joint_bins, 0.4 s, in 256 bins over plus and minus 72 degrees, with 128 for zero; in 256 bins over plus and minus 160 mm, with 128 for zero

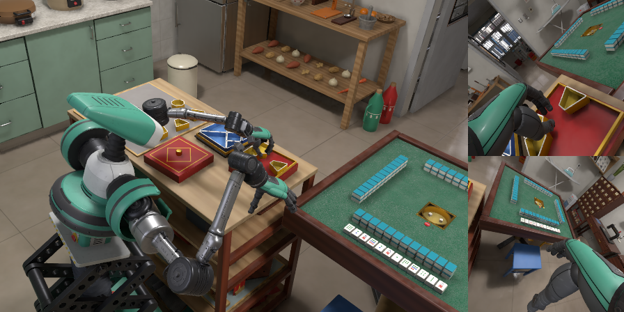R joints 128 95 -59 112 -93 108 -148, 393 -458 259, 1 1 -100, 94 -33 0, 96, tips 15 -12 123, 21 106 124, 4 106 125, -13 107 122, -28 104 102. L joints 112 10 -83 73 51 -71 58, 699 -62 102, 21 -2 -98, -97 14 -21, 14, tips 15 -32 124, 23 -61 125, 7 -61 125, -10 -40 65, -21 -40 58. Torso joints 127. Base. Camera -345 -1223 1194, 49 64 -58, 82 -57 6

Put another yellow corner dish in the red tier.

128 128 128 128 128 128 128 255 128 128 128 128 128 128 128 128 128 128 128 128 128 128 128 126 155 129 153 127 122 134 38 128 128 128 128 128 128 127 128 128 128 128 128 128 129 129 129 128 128 128
